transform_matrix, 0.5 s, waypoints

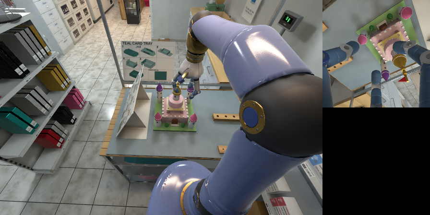R 441 58 371, 1 4 -100, 88 48 2, 59, tips 0 -38 146, 32 19 147, -33 19 146. Base. Camera 17 154 757, 64 2 -77, 3 -100 0
matrix: -0.476 0.879 0.006 0.441 0.879 0.476 0.037 0.058 0.030 0.023 -0.999 0.371; gripper: 0.059; thumb: 0.000 -0.038 0.146; index: 0.032 0.019 0.147; middle: -0.033 0.019 0.146
base: 0.000 0.000 0.000

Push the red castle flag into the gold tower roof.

done
